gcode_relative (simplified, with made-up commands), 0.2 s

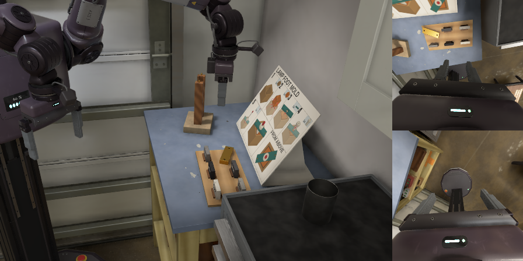R 304 -46 306, 0 0 -100, 0 -100 0, 110. L 485 371 325, -1 1 -100, 55 -83 -1, 42. Base. Camera 989 -444 774, -51 70 -51, 80 60 3

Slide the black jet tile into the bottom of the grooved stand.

T1 G91 G1 X-0.3 Y-0.1 Z0.1
T2 G91 G1 X-4.2 Y4.1 Z-14.3 A0.4 B0.0 C8.0 S34.0
